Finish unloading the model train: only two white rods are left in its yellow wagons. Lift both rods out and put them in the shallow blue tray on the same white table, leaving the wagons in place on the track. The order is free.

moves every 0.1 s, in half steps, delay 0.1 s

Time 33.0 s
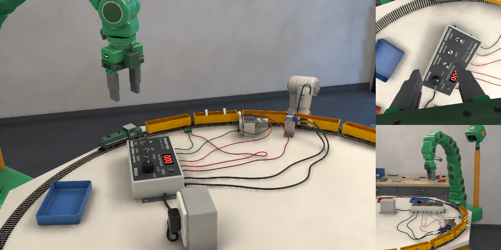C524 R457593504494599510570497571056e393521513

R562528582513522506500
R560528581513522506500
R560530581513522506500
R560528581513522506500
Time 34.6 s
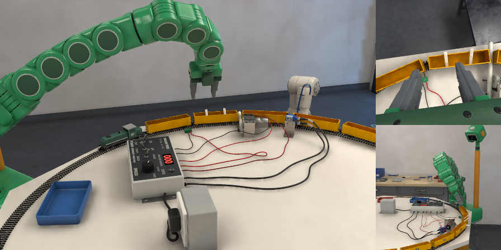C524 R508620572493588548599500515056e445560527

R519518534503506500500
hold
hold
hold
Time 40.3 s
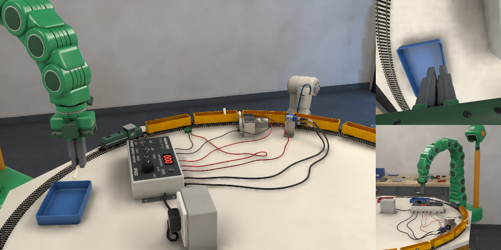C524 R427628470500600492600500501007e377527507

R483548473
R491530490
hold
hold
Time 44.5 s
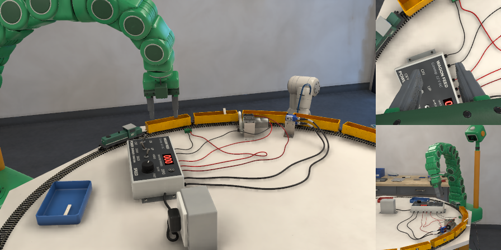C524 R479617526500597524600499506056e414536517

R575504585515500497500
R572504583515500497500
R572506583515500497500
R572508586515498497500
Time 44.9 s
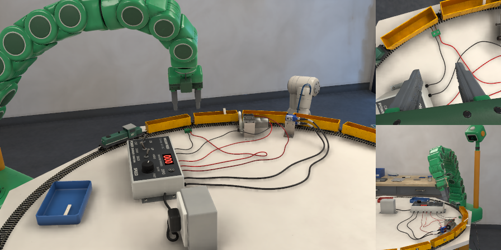C524 R494617542500595532600498506056e429545520

R572510586515498497500
R567512582514500499500
R561514577514500499500
R555518572513500497500
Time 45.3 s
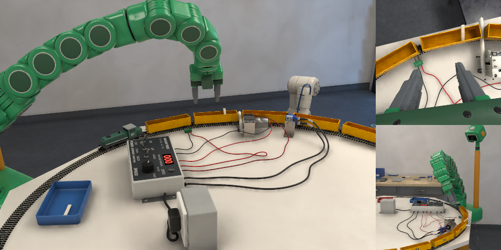C524 R510619561500591542600497507056e444558523

R544518563513500497500
R540518559511500499500e544566526
R534518549e539566528
R528518541504500498500e535566529
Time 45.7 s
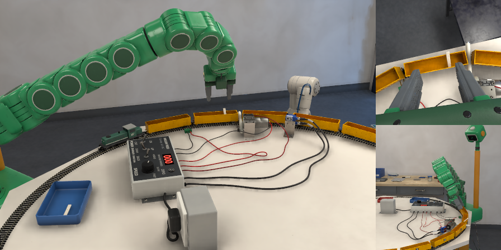C524 R521623574500587549600496507056e456574528

R518518528e526556522
R509510518
hold
hold
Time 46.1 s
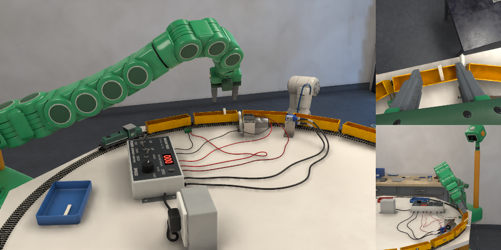C524 R525626580500587550600496507056e461585532

hold
R502518510500500500466
R502536520
R501542524
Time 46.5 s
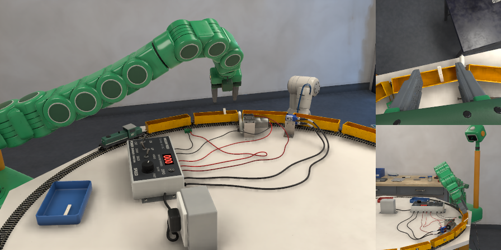C524 R525627581501586550600495507051e461584533

R499536523500502500500
R497526519
R498516512
R502510504
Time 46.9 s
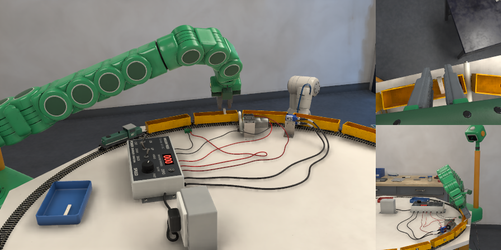C524 R525636586500586550600496507022e460582536

hold
hold
hold
hold
R500500500500500500478
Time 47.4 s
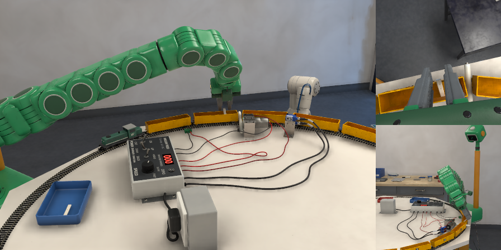C524 R525637586500586550600496506022e460582537

hold
hold
hold
hold
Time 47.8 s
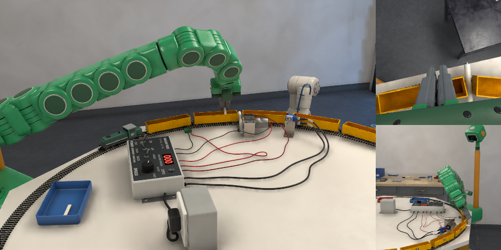C524 R525637586500586550600496506007e460583537

hold
R495474506
R488448508
R476430501497500500500
R463428485494500501500
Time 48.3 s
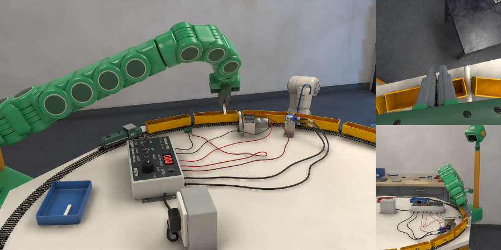C524 R524632587501587550600496506007e459580537

R454444467493500499500
R454464452492500501500
R454476443490500502500
R449482437489500501500
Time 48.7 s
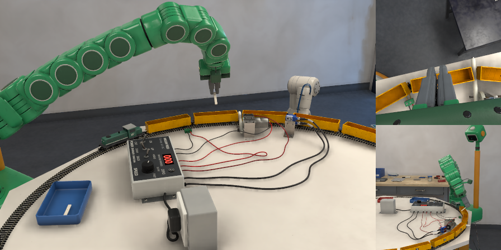C524 R516621583501588547600495506007e449565535

R444490433489500501500
R438492428486500501500
R433492418486502501500
R428494414486502501500
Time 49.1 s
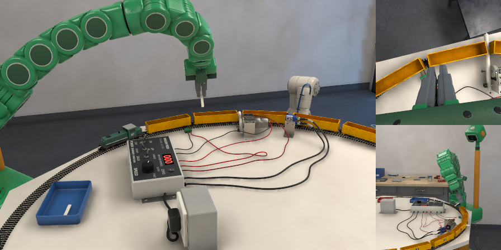C524 R503618567502592540600496506007e436550531

R428494412486500501500
R429498413485500503500
R428498412485500503500
R426498410485500503500
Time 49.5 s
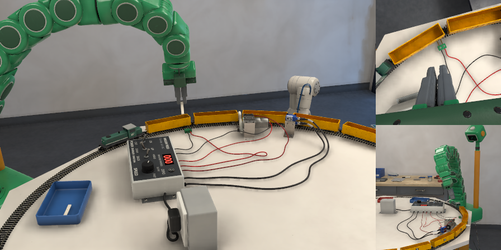C524 R488617549502595531600496505007e420539525

R426498410485500503500
R429498410483502502500
R428498412485502503500
R428498412486500501500
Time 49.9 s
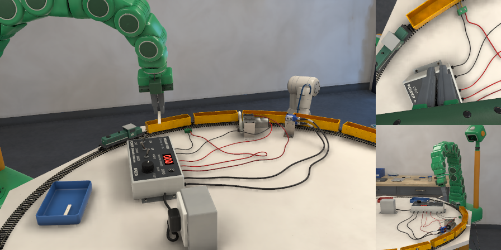C524 R471617531502598521600497504007e406532521

R428500412486500501500
R428502412485502503500
R428502412485502503500
R428504412486500501500
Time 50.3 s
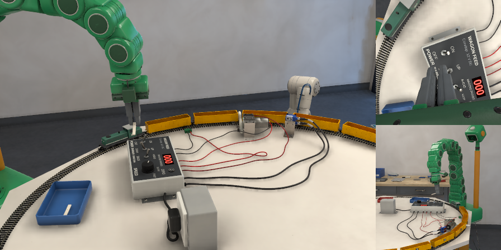C524 R456618513501599512600498504007e392527517

R428508412486500501500
R428512412485502503500
R431514411483502502500
R429524413486502501500
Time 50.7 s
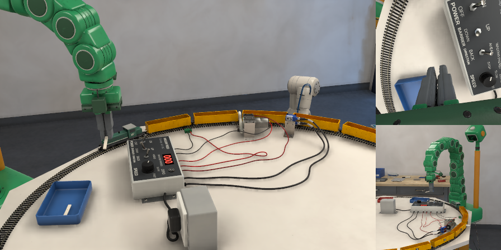C524 R440620494501600502600499503007e380524513

R430528416486502501500
R436538421486502501500
R444550427486500501500
R455556444
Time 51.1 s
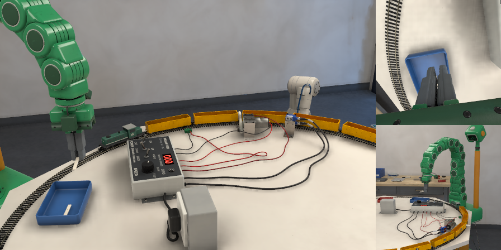C524 R425626477501600493600499502007e372525509

R470556464
R485540480497500500500
hold
R498504499
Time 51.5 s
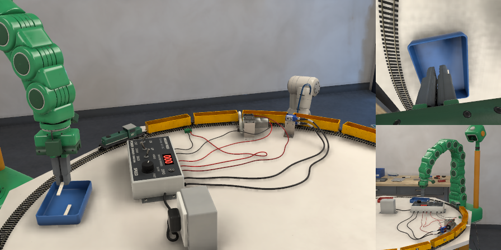C524 R418637468500599489600500502007e372529505

hold
hold
R500516500
R500532500
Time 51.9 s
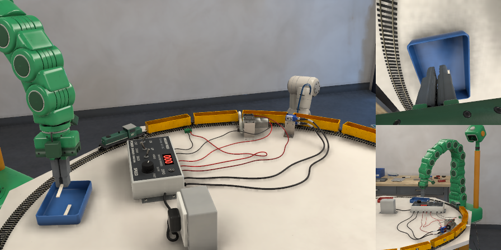C524 R418638468500599488600500502007e372530505

R500538500
R502536501
R502528501
R500518500
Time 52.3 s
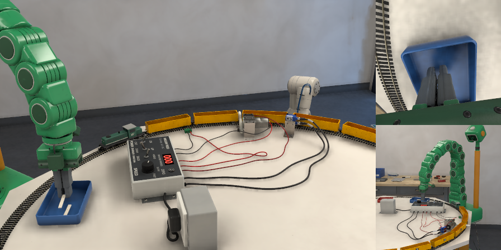C524 R418646469500599489600500502007e376533504

hold
hold
hold
hold
R500500500500500500510
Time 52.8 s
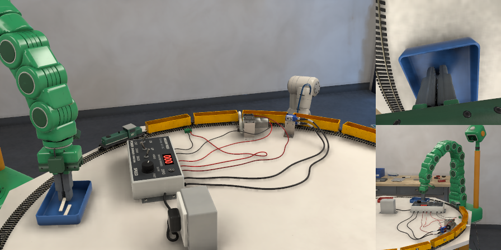C524 R418648468500599489600500502007e376534504

hold
hold
hold
R500496500
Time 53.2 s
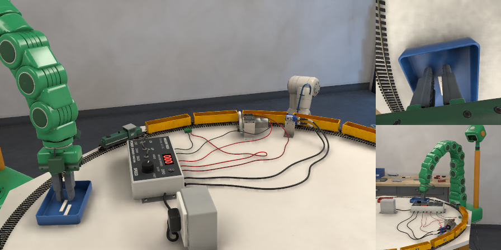C524 R418648468500599489600500502017e377534504

R500478500
R500454500
R500428500
R500412500
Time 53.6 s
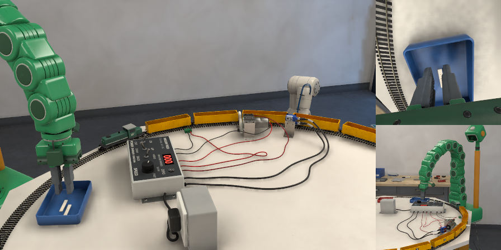C524 R418643468501599488600500502017e374532505

R500406500
R500410500502500501540
R500422500500500500540
R500442500500500500536
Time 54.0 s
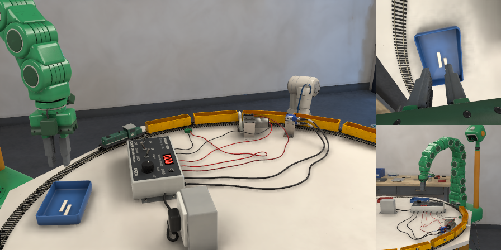C524 R418621468501599489600499502031e367524508

R499466502
R500488500
hold
hold
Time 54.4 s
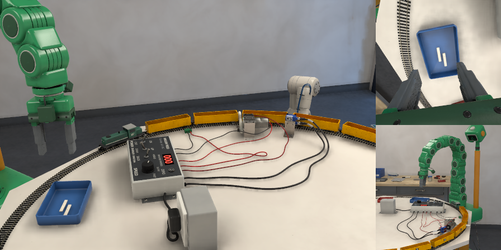C524 R418615468501599489600499502060e364521510

hold
hold
hold
hold
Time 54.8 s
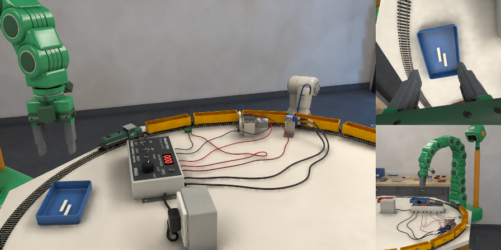C524 R418615468501599489600499502060e364521509

hold
hold
hold
hold
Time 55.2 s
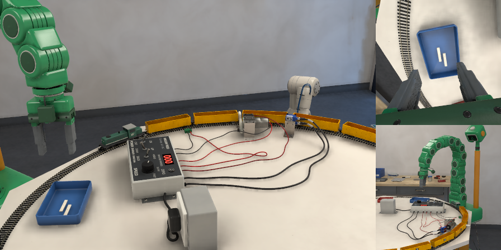C524 R418615468501599489600499502060e364521509

done
